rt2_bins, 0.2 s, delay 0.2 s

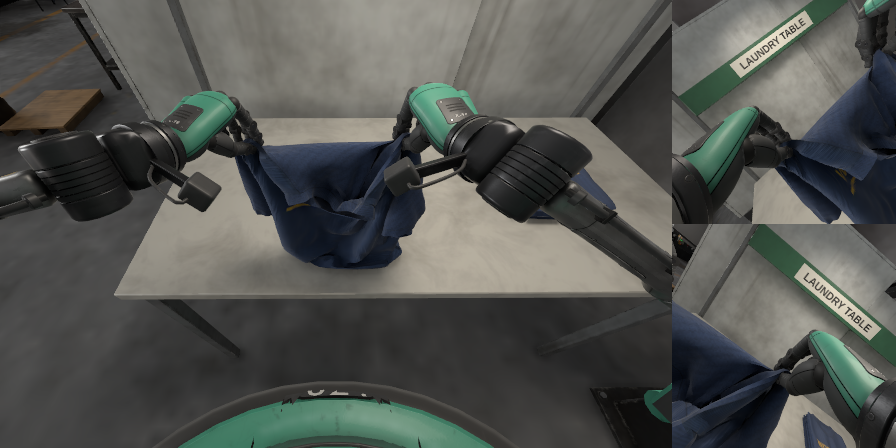R 457 -104 349, 59 13 -79, 78 17 61, 0, tips 16 38 125, 22 51 126, 8 49 126, -13 47 122, -28 49 110. L 450 134 340, 55 -23 -80, -74 31 -60, 0, tips 14 -41 125, 22 -53 126, 5 -51 127, -12 -47 122, -28 -49 109. Base. Head 0 50. Camera 93 0 593, 61 0 -79, 0 -100 0

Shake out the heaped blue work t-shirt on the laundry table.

0 128 128 128 128 128 128 255 128 128 128 129 142 135 128 128 128 128 128 128 128 128 128 128 128 128 128 128 128 253 128 128 128 128 128 128 128 128 128 128 128 128 128 128 128 128 128 128 128 128
